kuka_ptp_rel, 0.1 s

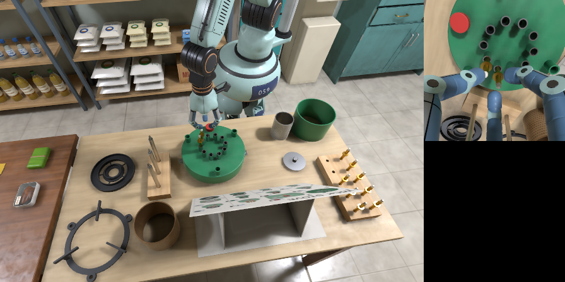R joints 62 26 119 8 34 -41, 198 -370 193, 0 3 -100, 89 -46 -1, 25, tips 0 -21 146, 18 10 146, -17 10 146. Torso joints 317. Base. Camera 654 -610 766, -52 30 -80, 52 86 -1

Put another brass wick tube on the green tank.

PTP_REL {A1 -2.81, A2 -0.54, A3 0.69, A4 -0.02, A5 -0.49, A6 2.57}
GRIP(25.9)
